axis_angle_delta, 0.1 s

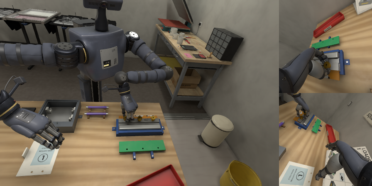R 329 -461 196, 0 0 -100, 80 60 0, 96, tips 15 -12 123, 21 106 124, 4 106 125, -13 107 122, -28 104 102. L 380 -95 67, -1 -2 -100, -98 20 0, 20, tips 14 -29 124, 24 -64 125, 6 -64 124, -10 -43 56, -22 -42 51. Base. Camera 733 -496 670, -46 64 -61, 74 66 13

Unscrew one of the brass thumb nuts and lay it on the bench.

right position: 0.1 0.0 0.0; rotation: 0.99 0.03 0.16 0.1
left position: 0.1 0.0 -0.1; rotation: 0.04 0.00 1.00 27.8; gripper: 0.5; thumb: 0.3 -1.2 -0.3; index: -0.1 0.7 -0.2; middle: 0.1 0.4 -0.2; ring: 0.0 0.1 0.1; little: 0.0 0.0 0.0
